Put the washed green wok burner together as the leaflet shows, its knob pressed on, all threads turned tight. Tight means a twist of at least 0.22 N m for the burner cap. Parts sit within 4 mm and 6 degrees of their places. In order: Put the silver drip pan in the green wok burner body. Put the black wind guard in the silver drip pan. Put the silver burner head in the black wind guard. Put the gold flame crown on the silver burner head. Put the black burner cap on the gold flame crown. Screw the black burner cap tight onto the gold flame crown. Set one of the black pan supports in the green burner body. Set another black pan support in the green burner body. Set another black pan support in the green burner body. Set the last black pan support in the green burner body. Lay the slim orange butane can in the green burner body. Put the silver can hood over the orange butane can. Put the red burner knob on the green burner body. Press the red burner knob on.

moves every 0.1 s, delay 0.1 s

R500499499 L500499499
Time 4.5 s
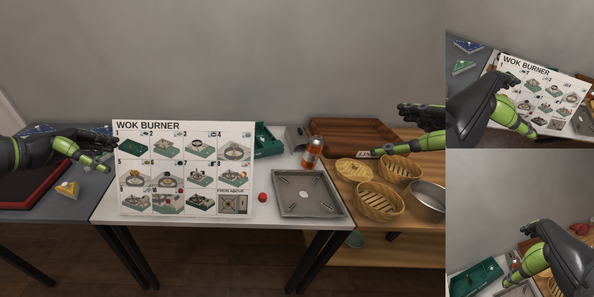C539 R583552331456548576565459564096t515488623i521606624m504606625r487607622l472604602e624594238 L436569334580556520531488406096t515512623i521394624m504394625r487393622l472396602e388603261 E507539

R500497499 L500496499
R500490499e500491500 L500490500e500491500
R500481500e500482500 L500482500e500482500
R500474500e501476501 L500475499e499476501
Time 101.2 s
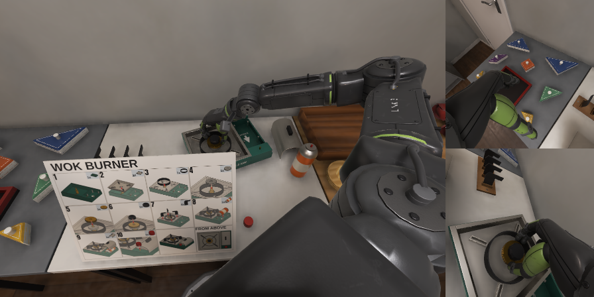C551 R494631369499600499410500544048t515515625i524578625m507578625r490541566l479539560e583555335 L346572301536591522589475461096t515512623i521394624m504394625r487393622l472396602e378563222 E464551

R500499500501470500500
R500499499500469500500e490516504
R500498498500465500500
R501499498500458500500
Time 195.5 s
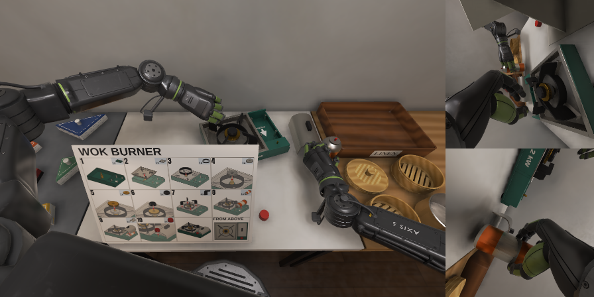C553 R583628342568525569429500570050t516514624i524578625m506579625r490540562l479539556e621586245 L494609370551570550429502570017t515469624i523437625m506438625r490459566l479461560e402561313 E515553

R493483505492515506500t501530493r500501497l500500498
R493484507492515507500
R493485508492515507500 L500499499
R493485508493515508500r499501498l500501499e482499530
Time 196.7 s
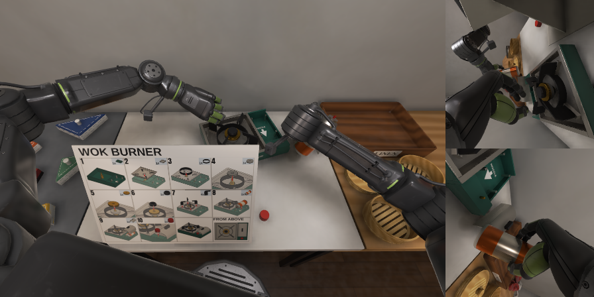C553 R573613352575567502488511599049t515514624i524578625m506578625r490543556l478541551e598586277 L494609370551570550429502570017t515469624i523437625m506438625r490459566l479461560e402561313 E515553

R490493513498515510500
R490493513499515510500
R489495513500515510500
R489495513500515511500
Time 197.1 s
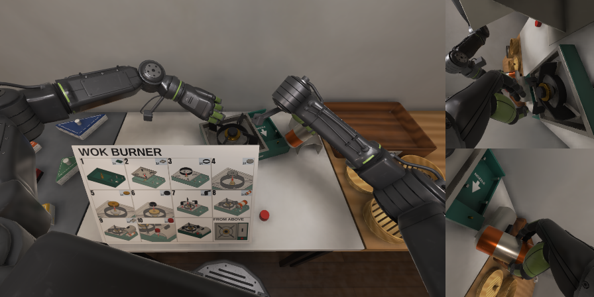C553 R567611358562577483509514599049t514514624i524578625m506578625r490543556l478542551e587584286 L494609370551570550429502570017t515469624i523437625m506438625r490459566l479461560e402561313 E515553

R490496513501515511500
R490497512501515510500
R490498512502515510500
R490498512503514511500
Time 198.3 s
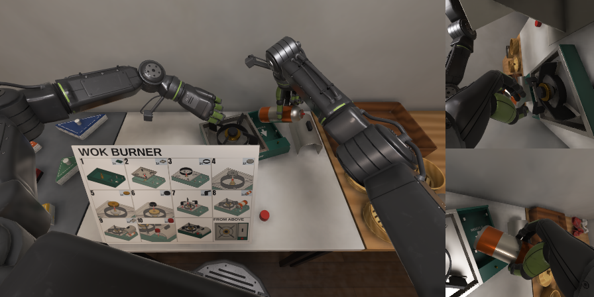C553 R552614374503596472564520575049t514514624i524578625m506578625r490543556l478542551e566569298 L494609370551570550429502570017t515469624i523437625m506438625r490459566l479461560e403561313 E515553

R493506507508515509500e496492503
R494507506508515508500e498495501
R495507505508515507500e498497501
R495508504508515507500e500498500
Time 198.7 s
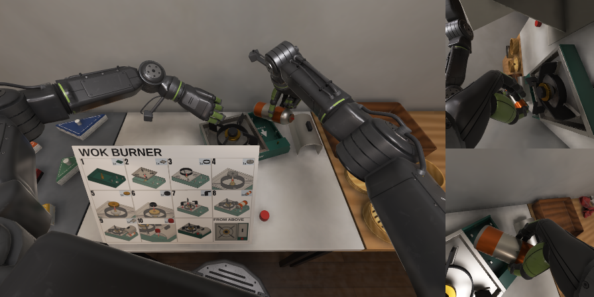C553 R547618378486598484577521561049t515514624i524578625m506578625r490543556l478542551e565566298 L494609370551570550429502570017t515469624i523437625m506438625r490459566l479461560e403561313 E515553

R496509503509515507500e503500500
R496510502509515506500e504500499
R496511500509515506500e504503499
R497511500509515505500e503507497
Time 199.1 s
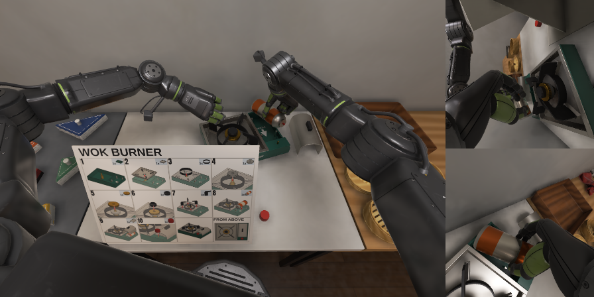C553 R545623381475597501587522544049t515514624i524578625m506578625r490543556l478542551e567565298 L494609370551570550429502570017t515469624i523437625m506438625r490459566l479461560e403561313 E515553

R499510499508513504500e501510498
R499508498506509503500e501508498
R500503498504505501500
hold
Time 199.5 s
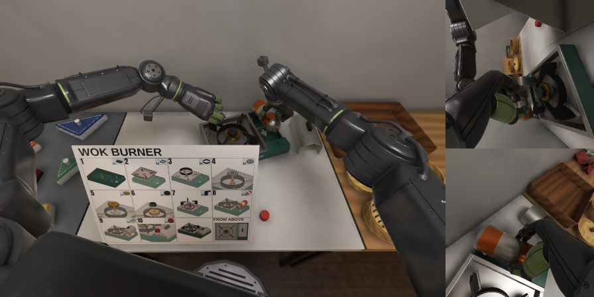C553 R544627382472595516592522532049t514514624i524578625m506578625r490543556l478542551e569569297 L494609370551570550429502570017t515469624i523437625m506438625r490459566l479461560e403561313 E515553

hold
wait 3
R501497498
hold
hold
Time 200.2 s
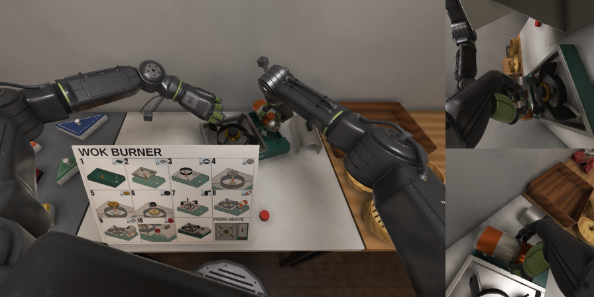C553 R544627382472595517593522531049t514514624i524578625m506578625r490543556l478542551e569569297 L494609370551570550429502570017t515469624i523437625m506438625r490459566l479461560e403561313 E515553

hold
R502504494502501501500
R503511491503502502500
R502516493
R501516497
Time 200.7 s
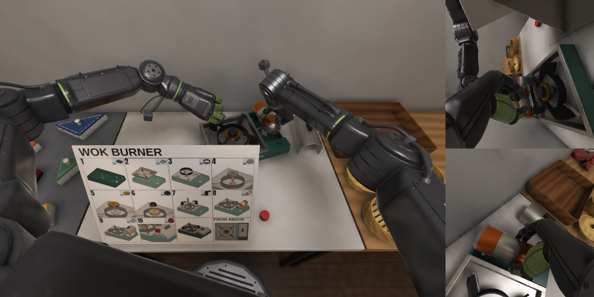C553 R544630380471594519593522530049t514514624i524578625m506578625r490543556l478542551e572571296 L494609370551570550429502570017t515469624i523437625m506438625r490459566l479461560e403561313 E515553

R499512501
R498508504
R499508502
R500509499
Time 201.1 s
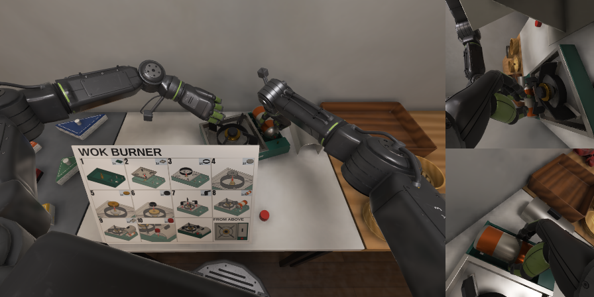C553 R544636381471594519593522530049t514514624i524578625m506578625r490544556l478542551e569574296 L494609370551570550429502570017t515469624i523437625m506438625r490459566l479461560e403561313 E515553

R502510498
R501510499
R501506498
hold
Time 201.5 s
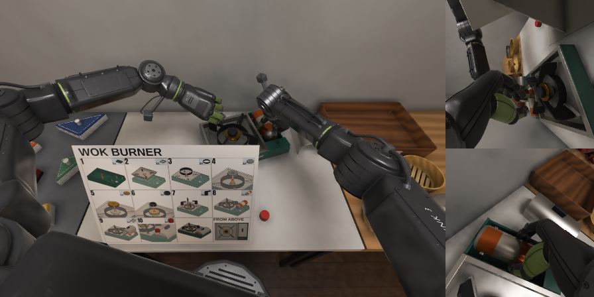C553 R544641382471594520593522530049t515514624i524578625m506578625r490544556l478542551e567576295 L494609370551570550429502570017t515469624i523437625m506438625r490459566l479461560e403561313 E515553

hold
R501501498
hold
Rt501523496i499488498m500490498
Rt500508500i500496500m500497500
Rt500499500i500501500m500501500
Rt500497500i500503500m500503500
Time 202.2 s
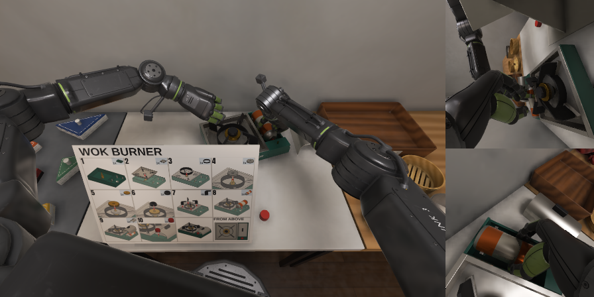C553 R544641382472594520593522530051t515512625i524578625m506578625r490544556l478542551e566576296 L494609370551570550429502570017t515469624i523437625m506438625r490459566l479461560e403561313 E515553

Rt500497500i500504500m500504500
hold
R501500498i500501500m500504501 L500498497
R503492498m500505501 L499495491
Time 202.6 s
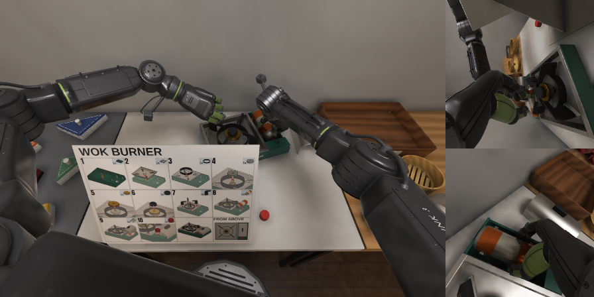C553 R544641382472594520593522530054t515512625i524582625m506578624r490543556l478542551e566576296 L494609370551570550429502570017t515469624i523437625m506438625r490459566l479461560e403561313 E515553

R506481499t500497500i500499500m500506501 L496492483
R511469499500502500500t500498499 L493492472
R517463497499503498500t500506500i500494500m500494500r500497511l501497509e513480503 L491495464
R527464495499506495500t500512500i500488500m500488500 L492502467
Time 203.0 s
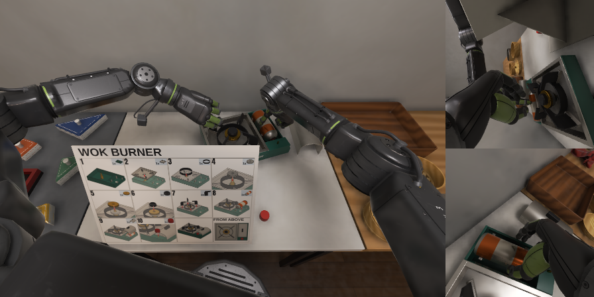C553 R547632382472594520594522528059t515509624i524581625m506584625r490543556l478542551e570573296 L492607361551570550429501570017t515469624i523437625m506438625r490459566l479461560e398560309 E515553

R536471493499508493500t500513500i500488500m500488500 L495506476
R541478492498509492500t500511500i500495500m500495500r500500502 L498505487
R544484492498509492500t500503500i500497500m500495500
R545491491498510492500t500503500
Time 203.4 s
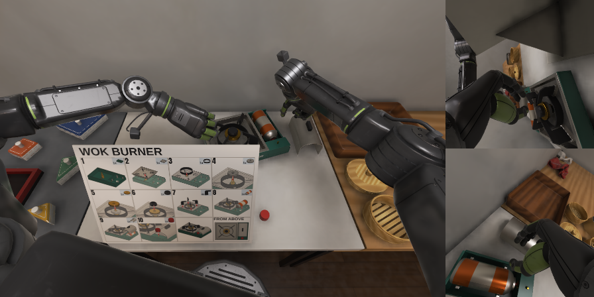C553 R563620380485597520598512517033t515523624i524570626m506572625r490540566l479539559e578567296 L490609353551570550429501570017t515469624i523437625m506438625r490459566l479461560e392559304 E515553

R543498491497510492500i500497499m500498499
R533504493497509493500t501512497i499493498m500495498r500500498l500501498
R522507495498507494500t501504499i500498499m500497499r500499500l500501500
R511505496t501509498i500496500m500495499r500500498l500501498
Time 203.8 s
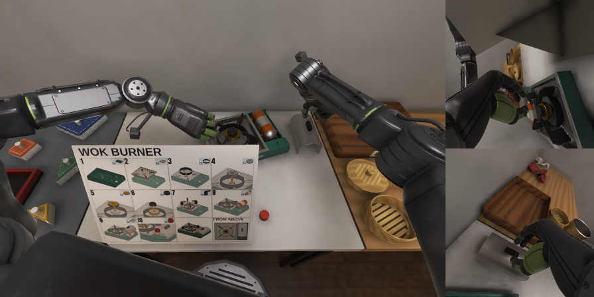C553 R580621377498598518600501503021t515529623i523565624m506567624r490540565l479539558e581566295 L489609353551570550429501570017t515469624i523437625m506438625r490459566l479461560e391559303 E515553

R503502497500501499500t499495501i501504501m500502501r500500501l500500501
R501500498
Ri500504501
Rt500497501
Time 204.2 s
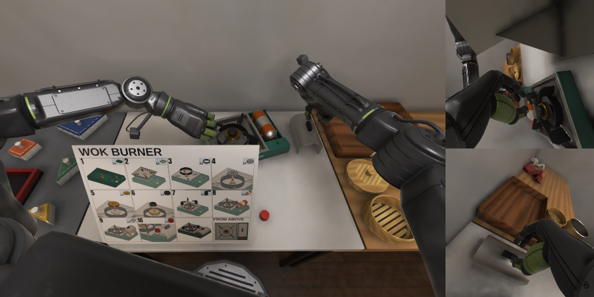C553 R582622377501599517600499501024t515528624i524567625m506567625r490540565l478539559e580566295 L489609353551570550429502570017t515469624i523437625m506438625r490459566l479461560e392559303 E515553

hold
R500502499
R500509500
R499516500499500500500
R500518500
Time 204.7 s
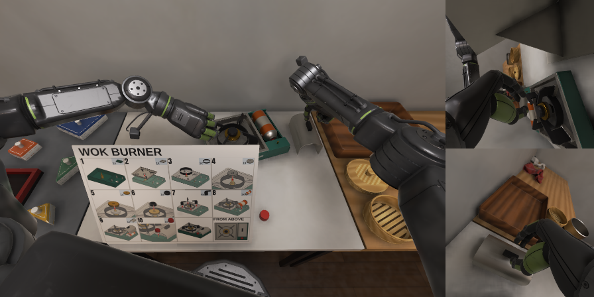C553 R581624377501599517600499501028t515525624i524569626m506568625r490540566l478539559e579567295 L489609353551570550429501570017t515469624i523437625m506438625r490459566l479461560e392559303 E515553

R500516499e490504502
R501513498
R501507498
hold
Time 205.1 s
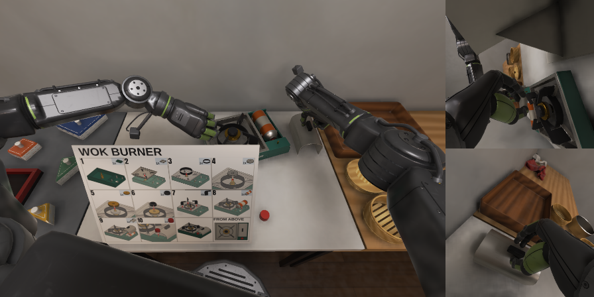C553 R581631377501599516600499501028t515525624i524569626m506568625r490540566l478539559e575569296 L490609353551570550429502570017t515469624i523437625m506438625r490459566l479461560e392559303 E515553

hold
Rt500506500i500494500m500496501
hold
Rt500506500i500494500m500495500
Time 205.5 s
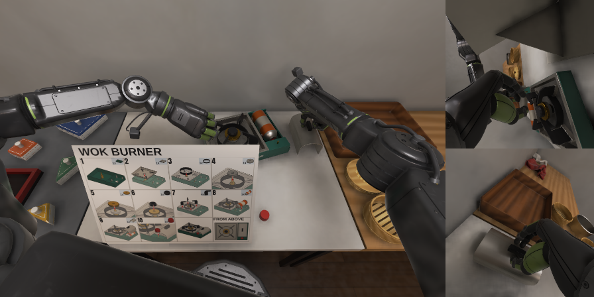C553 R581632377501599516600499501023t515528625i524566626m506566626r490540566l478539559e575570296 L490609353551570550429501570017t515469624i523437625m506438625r490459566l479461560e392559303 E515553

Rt500505500i500494500m500494500
Rt500504500i500494500m500494500
Rt500505500i500493500m500494500
Rt500505500i500499500m500494500
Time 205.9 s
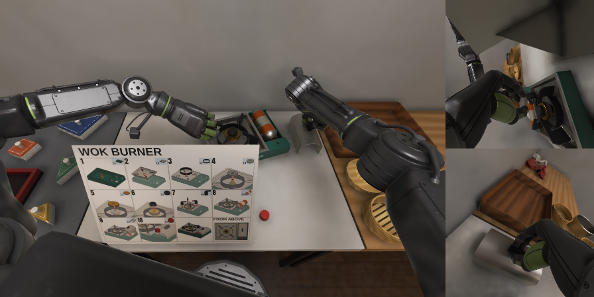C553 R581632377501599516600499501011t515534625i524559626m506559626r490540566l478539559e575570296 L490609353551570550429502570017t515469624i523437625m506438625r490459566l479461560e392559303 E515553

Rt500502499i500497499m500498499
Rt501511496i499493497m499495497r500500499l501500499
Rt502521492i498488496m499491495r500500497l501500497
R500497499t503527489i497487495m499488494
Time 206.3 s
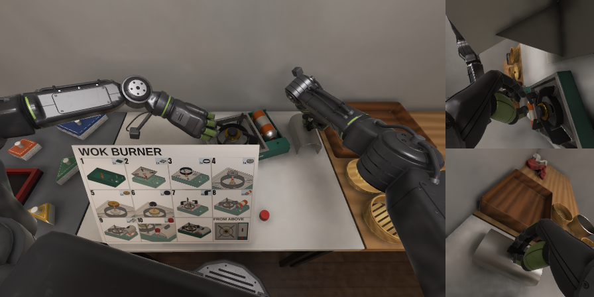C553 R581632377501599516600499501008t515534624i524557626m506557625r490540565l479539559e575570296 L490609353551570550429502570017t515469624i523437625m506438625r490459566l479461560e392559303 E515553

R500489499t503526489r500500497
R498478498501499500500i497487495m499488494r500500497l500500498
R491467499500496500500l500500498
R483460501500494500500r500500497l501501498
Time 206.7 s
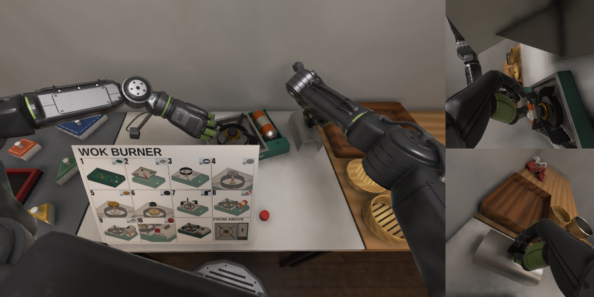C553 R580626377501599517600499502006t515536624i524557626m506557625r490540561l479539556e577568296 L490609353551570550429502570017t515469624i523437625m506438625r490459566l479461560e392559303 E515553

R472461503500493500500i497486494r500500497l501501498
R463468504500492500500
R455478506500492500500i496486494r500501498l500500498
R453486507500492500500e466491508
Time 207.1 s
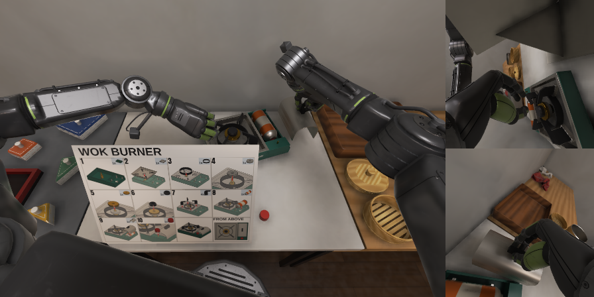C553 R566612380499599517599499513006t515536624i525556626m505557625r491540559l479540553e575562298 L489609353551570550429501570017t515469624i523437625m506438625r490459566l479461560e392559303 E515553

R453496507500492500500e462495506
R456503506501491500500r499501499l500501499e464499505
R466510504501491500500
R478512502500493500500
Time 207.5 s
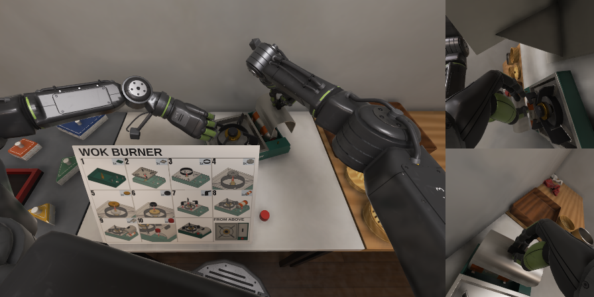C553 R546612383497599516597499526006t514536624i523557626m505557625r490541557l479541552e561560300 L490609353551570550429502570017t515469624i523437625m506438625r490459566l479461560e392559303 E515553

R490509499500496500500r500501499l500501499
R498502498
hold
hold
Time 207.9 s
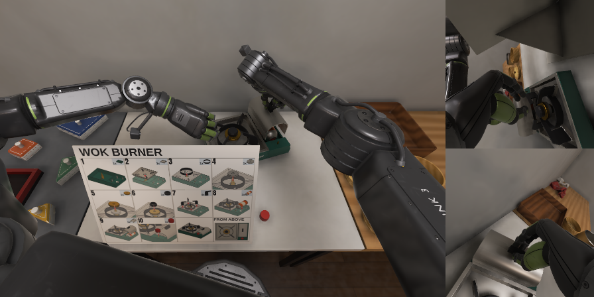C553 R542615384496599516595499531006t514536624i523557626m505557625r490542556l478542551e556562300 L490609353551570550429501570017t515469624i523437625m506438625r490459566l479461560e392559303 E515553

R503501496506501501500
R505505494511501502500
R505508494508501501500
R503507496
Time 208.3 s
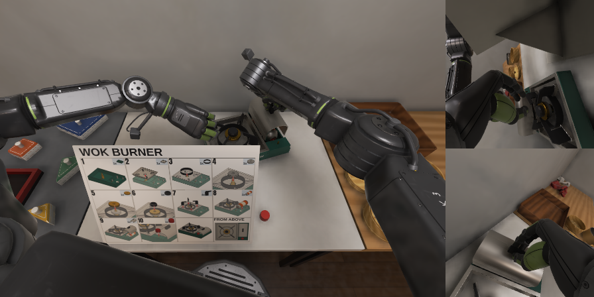C553 R543617383495597526596497529006t514536624i523557626m505557625r490542556l478542551e563564299 L490609353551570550429502570017t515469624i523437625m506438625r490459566l479461560e392559303 E515553

R501504495
R501500494
R501501497498500500500
R500503502495500499500
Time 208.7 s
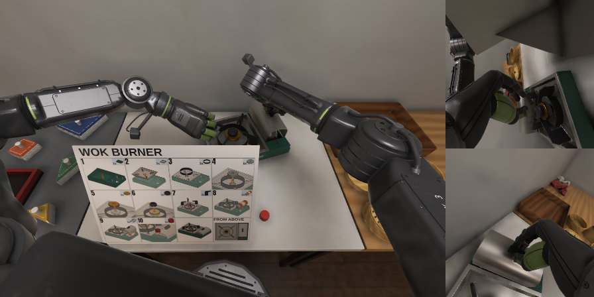C553 R544619382496596526596496529006t514536624i523557626m505557625r490542556l478542551e566566298 L490609353551570550429502570017t515469624i523437625m506438625r490459566l479461560e392559303 E515553

R499505504494500498500
R498504504495500498500
hold
hold
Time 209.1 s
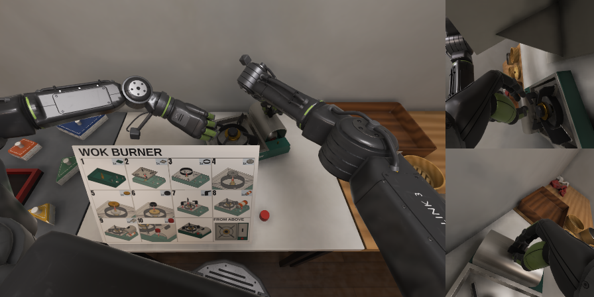C553 R543621384498598519596497529006t514536624i523557626m505557625r490542556l478542551e557565299 L490609353551570550429502570017t515469624i523437625m506438625r490459566l479461560e392559303 E515553

hold
hold
R500502498
R499505498
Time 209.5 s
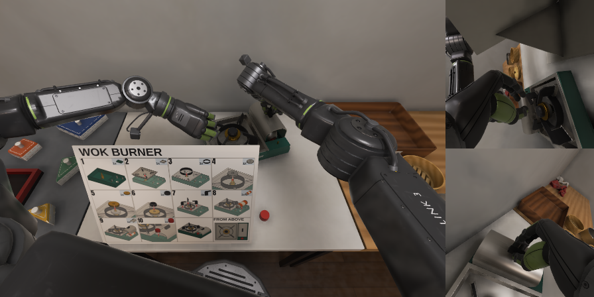C553 R543621384498598519596497529006t514536624i523557626m505557625r490542556l478542551e556565299 L490609353551570550429501570017t515469624i523437625m506438625r490459566l479461560e392559303 E515553

R499507497
R500508497
R501509498
R502509498
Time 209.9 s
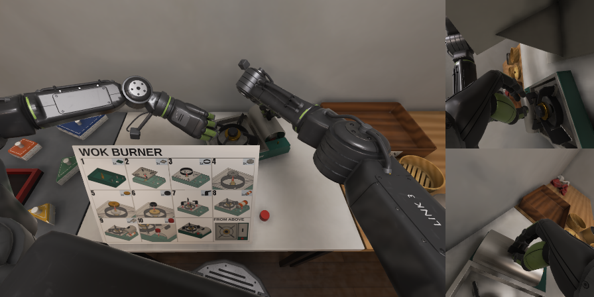C553 R542626384498598519596497529006t514536624i523557626m505557625r490542556l478542551e555567299 L490609353551570550429502570017t515469624i523437625m506438625r490459566l479461560e392559303 E515553

R502508498
R501508498
R501504498
hold
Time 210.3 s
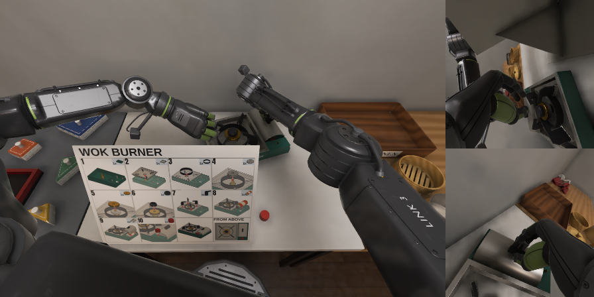C553 R543630384498598519596496529006t514536624i523557626m505557625r490542556l478542551e553569298 L490609353551570550429502570017t515469624i523437625m506438625r490459566l479461560e392559303 E515553

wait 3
R501500498t501513496i499492497m500494497
Rt500501500i500499500m500499500
Rt500498500i500502500m500502500
Rt500496500i500504500m500504500
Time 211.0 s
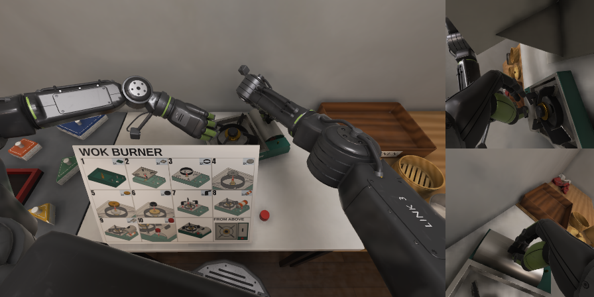C553 R543630384498598519596496529008t514535624i523557626m505558625r490542556l478542551e552569298 L490609353551570550429501570017t515469624i523437625m506438625r490459566l479461560e392559304 E515553

Rt500493499i500509499m500508499r500499502l500499501
Rt501494500m501508500r500497503l501497503
Rt501497500i500504500r500499506l500499504
Rm501501500r500499504l500499503
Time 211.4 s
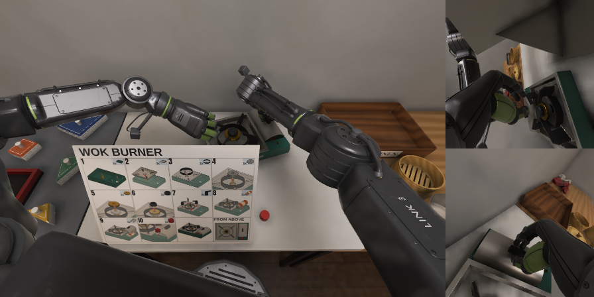C553 R543630384498598519596497529021t514528624i523565625m505565625r490541558l478541552e552569298 L490609353551570550429502570017t515469624i523437625m506438625r490459566l479461560e392559303 E515553

R501492497r500500503l500499505
R501481496r500500502
R500474491500499500500t500489500i500511500m500510500r500500502l501500504e520488502
R499474481500497500500r500500502l501500502e534488500
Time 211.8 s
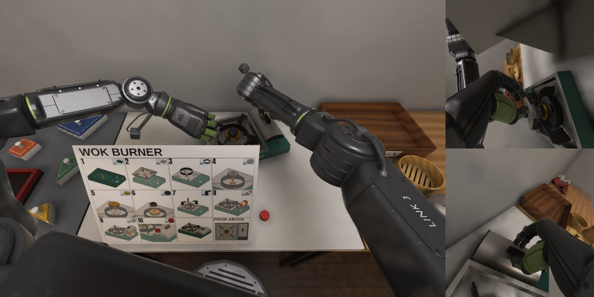C553 R543627384498598519596496529023t515528624i523565626m506566625r490540563l478539558e555568299 L490609353551570550429502570017t515469624i523437625m506438625r490459566l479461560e392559303 E515553

R499474474501495501500t500491500r500500502
R498476467501493501500t500497500r500500502
R497481460501491501500
R496485454501489502500
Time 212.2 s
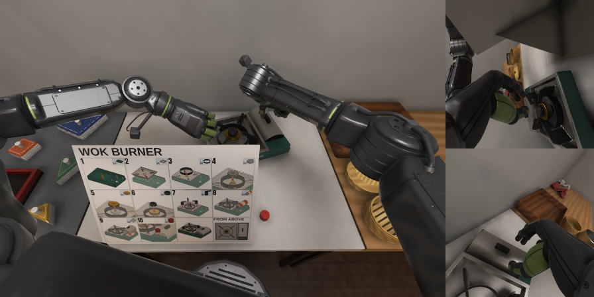C553 R542616374496598520593496536044t515517624i523576626m506576625r490540565l479539559e572564298 L490609353551570550429501570017t515469624i523437625m506438625r490459566l479461560e392559303 E515553

R496488449501487502500e541500485
R496492445501485502500e537501484
R495497444501485502500e533503483
R495502444500485502500e530506482
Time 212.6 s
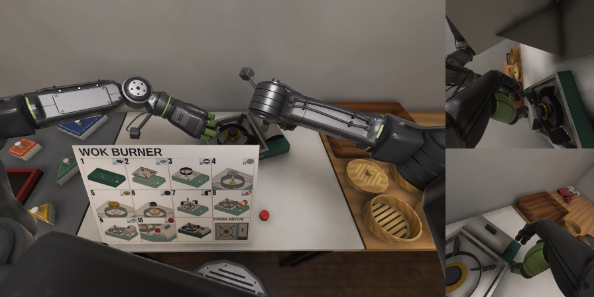C553 R540610353490597521585497553044t515517624i523576626m506576625r490540566l479539560e590564292 L490609353551570550429502570017t515469624i523437625m506438625r490459566l479461560e392559303 E515553

R495505445500485502500e527506482
R496509446501485502500
R495514446501485502500
R495518448500485503500
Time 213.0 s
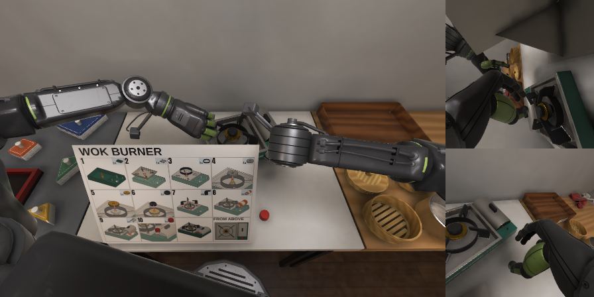C553 R537612330483596520571498570044t515517624i523576626m506576625r490540566l479539560e602567284 L490609353551570550429502570017t515469624i523437625m506438625r490459566l479461560e392559304 E515553

R496523451500486503500e515514480
R496529455500488502500e512516482
R496536461500490501500e508520483
R498538470500493501500e506521483
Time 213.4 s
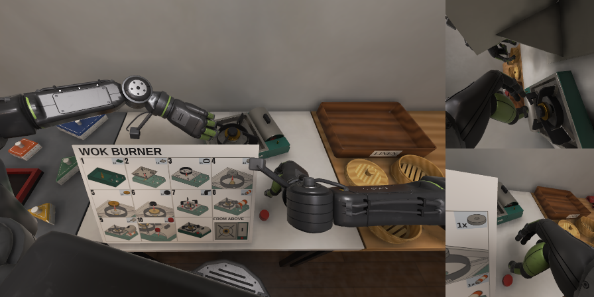C553 R535622309476596517555499583044t515517624i523576626m506576625r490540566l479539560e608574276 L489609353551570550429502570017t515469624i523437625m506438625r490459566l479461560e392559304 E515553

R499534481500496501500e503518486
R500526490e501513491
R500513495
hold
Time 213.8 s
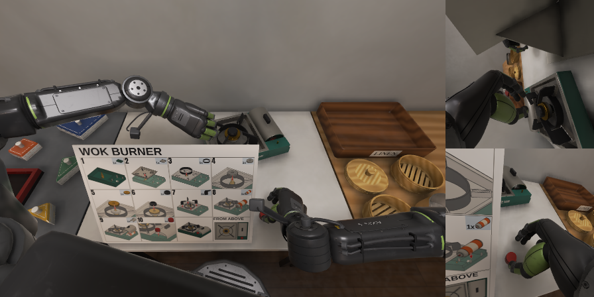C553 R534637300474595515549500587044t515517624i523576626m506576625r490540566l479539560e610582270 L489609354551570550429501570017t515469624i523437625m506438625r490459566l479461560e392560304 E515553

hold
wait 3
R500499500
hold
hold
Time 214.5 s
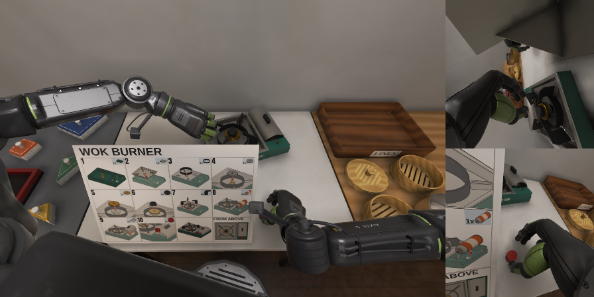C553 R534638300474595515549500587044t515517624i523576626m506576625r490540566l479539560e610583270 L490609354551570550429502570017t515469624i523437625m506438625r490459566l479461560e392560304 E515553

hold
R500507499
R500515499501500501500
R500519498
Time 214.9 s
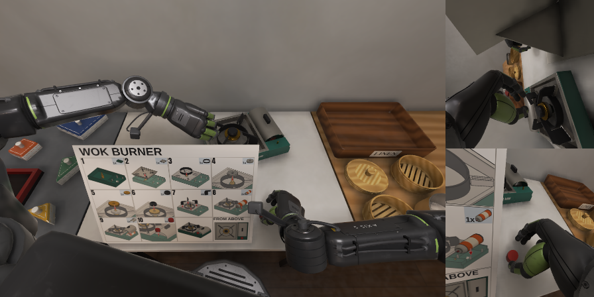C553 R533641300473595515549500587044t515517624i523576626m506576625r490540566l479539560e609583270 L490609354551570550429501570017t515469624i523437625m506438625r490459566l479461560e392560304 E515553

R500518498
R500514499e498505499
R500511499e499503500
R501506499501500500500e500501500
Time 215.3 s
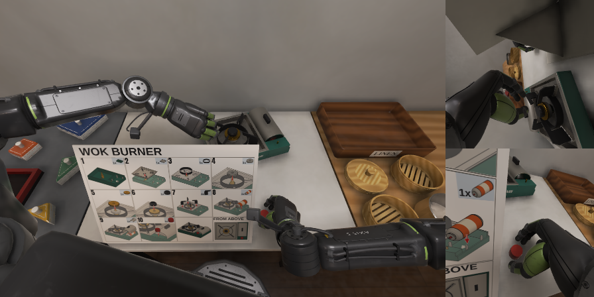C553 R533648300473595516549500587044t515517624i523576626m506576625r490540566l479539560e609587268 L489609354551570550429501570017t515469624i523437625m506438625r490459566l479461560e392559304 E515553

Re500501499
hold
Rt500506500i500495500m500496500
hold
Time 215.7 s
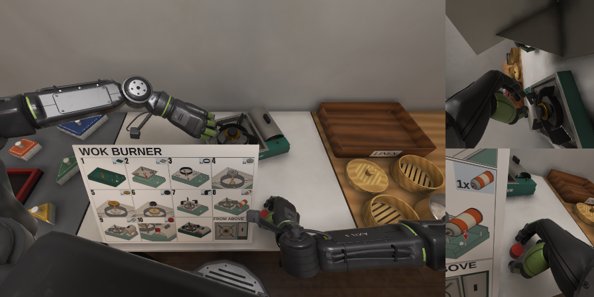C553 R533649300473595516549499587044t515517624i523576626m506576625r490540566l479539560e609587267 L490609354551570550429501570017t515469624i523437625m506438625r490459566l479461560e392559304 E515553

Ri500495500m500496500
Rt500504500i500494500m500496500
R500499499t500504500i500494500m500496500
Rt500504500i500494500m500496501
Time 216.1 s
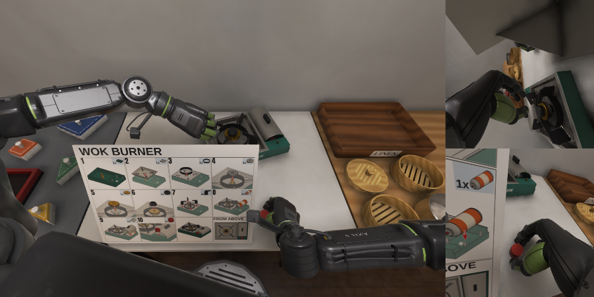C553 R533649300473595516549499587033t515523624i523570626m507572625r490540566l479539560e609587267 L489609354551570550429501570017t515469624i523437625m506438625r490459566l479461560e392560304 E515553

Rt500504500i500494500m500496501
Rt500499500i500499500m500495500
Rm500494500
Ri500500499m500494500
